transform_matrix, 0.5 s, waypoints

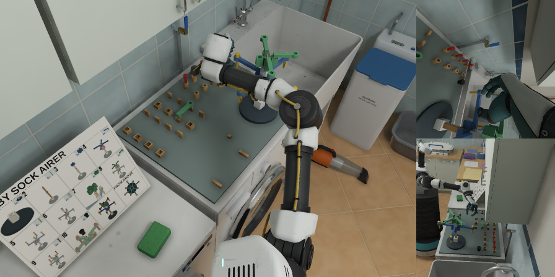R 420 -763 1116, -37 -46 -81, 75 -66 3, 30, tips 15 24 125, 24 69 125, 6 70 125, -10 40 65, -21 38 59. Base. Camera 97 148 1901, 25 -56 -79, -91 -40 0
matrix: 0.548 0.750 -0.371 0.420 0.591 -0.661 -0.462 -0.763 -0.592 0.034 -0.806 1.116; gripper: 0.030; thumb: 0.015 0.024 0.125; index: 0.024 0.069 0.125; middle: 0.006 0.070 0.125; ring: -0.010 0.040 0.065; little: -0.021 0.038 0.059
base: 0.000 0.000 0.000

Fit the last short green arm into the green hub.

matrix: 0.294 0.938 -0.184 0.544 0.777 -0.346 -0.526 -0.671 -0.557 0.012 -0.831 0.988; thumb: 0.015 0.025 0.125; ring: -0.010 0.041 0.066; little: -0.021 0.039 0.060
